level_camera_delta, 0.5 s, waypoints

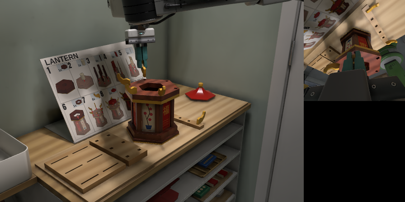R -37 301 1079, 6 98 -20, 95 0 32, 7. Base. Camera 527, 0 38 93, 100 1 0

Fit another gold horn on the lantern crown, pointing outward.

R502515501501502499493 B500500500
